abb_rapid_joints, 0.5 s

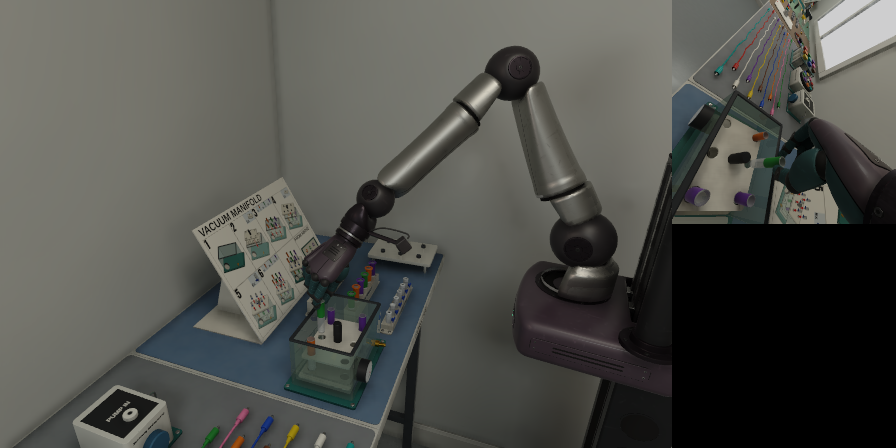R joints 7 30 36 108 31 15 -95, 507 260 151, 32 -3 -95, 15 99 2, 3, tips 16 33 124, 16 59 125, 7 45 63, -10 42 56, -22 42 51. Torso joints 721. Base. Camera 112 912 643, 44 -81 -39, -88 -48 -1
MoveAbsJ [7.2,30.3,36.2,107.9,30.8,14.6,-95.4], vmax, fine, tool0;
g_MoveTo 3.4;
Set_thumb [15.6,33.4,123.7];
Set_index [16.4,58.6,125.3];
Set_middle [6.8,45.0,63.1];
Set_ring [-10.4,42.2,56.1];
Set_little [-22.1,42.2,50.8];
Set_torso [721.2];
Set_base [0.0,0.0,0.0];

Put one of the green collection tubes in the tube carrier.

MoveAbsJ [10.5,39.4,40.7,109.4,29.7,6.2,-100.3], vmax, fine, tool0;
g_MoveTo 0.0;
Set_thumb [16.1,42.8,120.8];
Set_index [17.8,48.2,121.9];
Set_middle [6.8,44.5,63.1];
Set_ring [-10.1,42.1,56.4];
Set_little [-21.7,42.2,50.6];
Set_base [-0.1,0.0,0.0];
